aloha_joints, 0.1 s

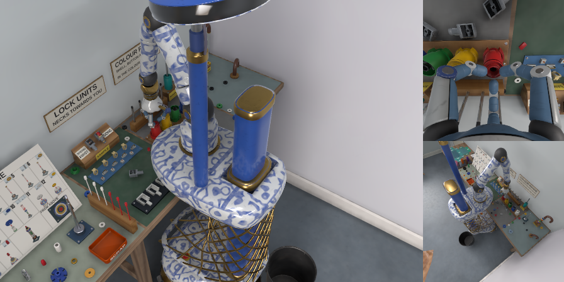R joints 14 31 1 136 -3 13 -71, 367 -73 96, 0 0 -100, 50 87 0, 24, tips 0 -21 133, 17 10 133, -16 10 133. Torso joints 585. Base. Camera -625 876 1376, 40 -56 -72, -81 -58 0
[0.246, 0.544, 0.016, 2.366, -0.044, 0.231, -1.235, 0.17, 0.000, -0.021, 0.133, 0.017, 0.010, 0.133, -0.016, 0.010, 0.133, 0.585, 0.000, 0.000, 0.000]

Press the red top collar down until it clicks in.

[0.246, 0.544, 0.016, 2.366, -0.044, 0.230, -1.235, 0.10, 0.000, -0.017, 0.133, 0.012, 0.007, 0.133, -0.011, 0.007, 0.133, 0.585, 0.000, 0.000, 0.000]
